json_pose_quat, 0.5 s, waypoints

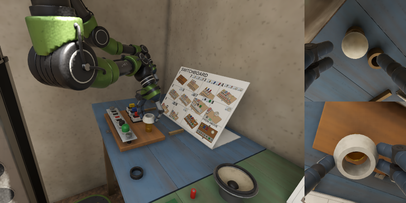R 395 -67 909, -1 1 -100, -43 90 1, 50, tips 0 -33 145, 12 34 147, -12 33 146. L 635 340 926, 0 0 -100, 57 -82 0, 55, tips 0 37 146, 12 -35 146, -12 -36 147. Base. Camera 73 -599 1226, 49 79 -36, 85 -52 3
{"right": {"position": [0.395, -0.067, 0.909], "rotation": [0.003, 0.219, -0.976, -0.006], "gripper": 0.050, "thumb": [0.000, -0.033, 0.145], "index": [0.012, 0.034, 0.147], "middle": [-0.012, 0.033, 0.146]}, "left": {"position": [0.635, 0.340, 0.926], "rotation": [0.000, -0.954, -0.301, -0.001], "gripper": 0.055, "thumb": [0.000, 0.037, 0.146], "index": [0.012, -0.035, 0.146], "middle": [-0.012, -0.036, 0.147]}, "base": [0.000, 0.000, 0.000]}

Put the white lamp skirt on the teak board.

{"right": {"position": [0.394, -0.067, 0.903], "gripper": 0.034, "thumb": [0.000, -0.013, 0.140], "index": [0.012, 0.016, 0.143], "middle": [-0.012, 0.016, 0.142]}, "left": {"rotation": [0.003, -0.955, -0.297, 0.001], "middle": [-0.012, -0.035, 0.147]}, "base": [0.000, 0.000, -0.001]}
